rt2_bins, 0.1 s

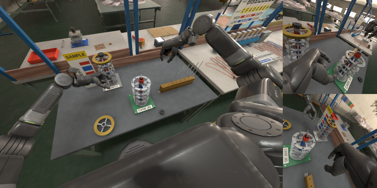R 470 -339 343, 4 4 -100, 72 69 5, 12, tips 15 28 125, 15 66 126, 7 44 74, -10 40 66, -21 39 60. L 499 14 242, -41 -71 -58, -87 50 0, 29, tips 15 -16 125, 15 -76 125, 6 -44 74, -10 -40 66, -21 -39 60. Base. Head -21 54. Camera 65 -27 685, 53 -21 -82, -36 -93 0

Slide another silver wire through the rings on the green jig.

0 128 109 128 128 128 131 223 128 128 128 128 128 128 128 128 128 128 128 128 128 128 128 128 128 128 128 128 128 179 128 128 128 128 128 128 128 128 128 128 128 128 128 128 128 128 128 128 128 128
